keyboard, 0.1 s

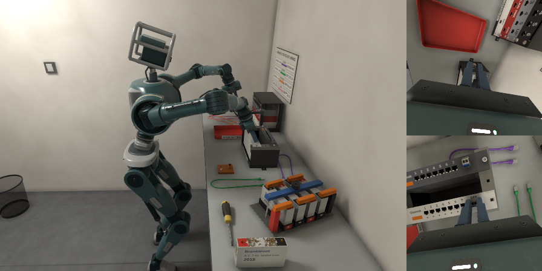R 268 568 1118, 43 90 1, 3 0 -100, 13. L 204 475 1433, 37 93 0, 93 -37 5, 9. Base. Camera 712, 0 44 90, 100 0 0

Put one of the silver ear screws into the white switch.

R> a1 r1 w1 x6 L> x9
